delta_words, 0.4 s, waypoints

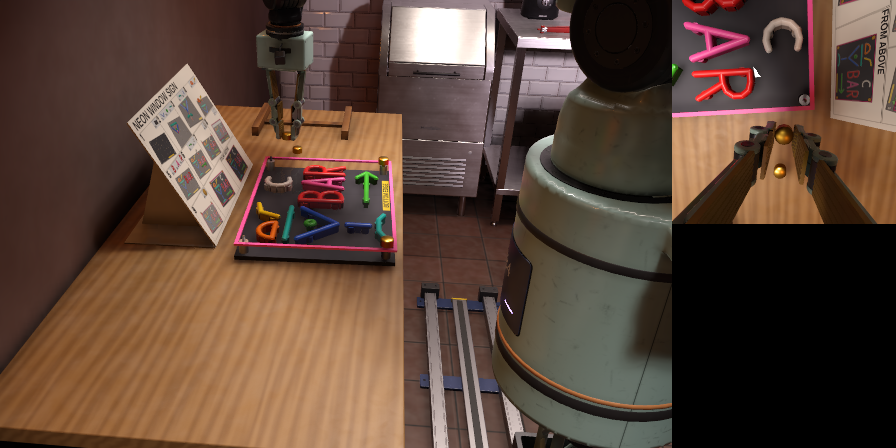R -112 587 1566, 0 100 1, -97 0 24, 26. Base. Camera 694, 1 48 88, 100 -2 0

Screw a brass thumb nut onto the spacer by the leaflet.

R left 39 down 12 near 40 tipnear 1 ccw 25 close 11 B500500500
